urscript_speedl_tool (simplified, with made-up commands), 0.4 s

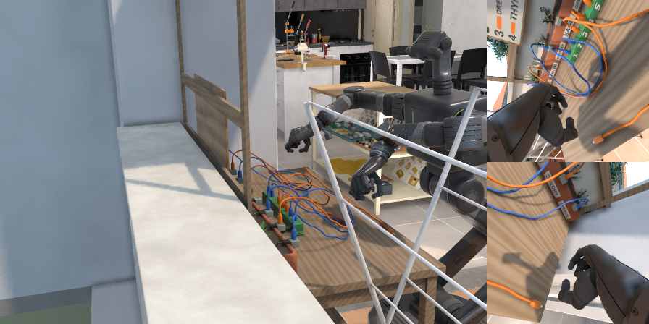R 204 591 2196, -15 87 46, -98 -8 -16, 12, tips 17 28 106, 18 66 108, 6 43 74, -10 40 66, -21 39 60. L 373 586 1562, 14 88 -46, 98 -6 18, 12, tips 18 -28 106, 17 -66 107, 7 -44 74, -10 -40 66, -21 -39 59. Base. Camera 685, -1 27 96, 100 4 0

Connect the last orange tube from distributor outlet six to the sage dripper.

right: speedl(in_tool([0.004, -0.110, 0.120, -0.01, -0.66, -0.25]), a=5)
right: rq_move(223)
right: set_thumb([0.000, 0.000, 0.000])
right: set_index([0.000, 0.000, 0.000])
right: set_middle([0.000, 0.000, 0.000])
right: set_ring([0.000, 0.000, 0.000])
right: set_little([0.000, 0.000, 0.000])
left: speedl(in_tool([-0.008, 0.087, 0.154, 0.03, -0.64, -0.20]), a=5)
left: rq_move(224)
left: set_thumb([0.000, 0.000, 0.000])
left: set_index([0.000, 0.000, 0.000])
left: set_middle([0.000, 0.000, 0.000])
left: set_ring([0.000, 0.000, 0.000])
left: set_little([0.000, 0.000, 0.000])
set_base([0.000, 0.000, 0.000])
